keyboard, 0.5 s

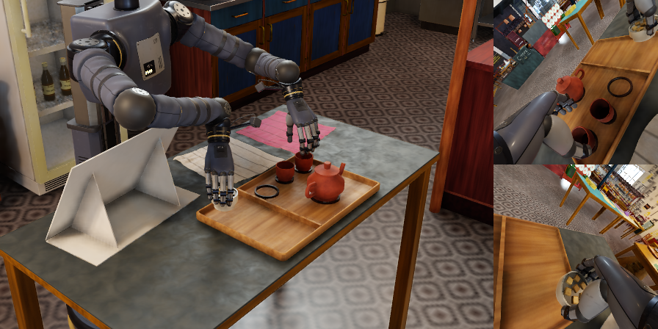R -53 825 1411, -2 100 -1, 10 0 -99, 66, tips 15 7 125, 21 87 126, 4 88 125, -12 82 122, -27 84 109. L 155 804 1670, 0 100 0, -41 1 91, 76, tips 15 -1 124, 21 -92 125, 4 -92 125, -13 -92 121, -28 -93 107. Base. Camera 1710, 0 46 89, 100 0 0

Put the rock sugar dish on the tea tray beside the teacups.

R> d75 r1 w89 q8 x15 L> d29 w34
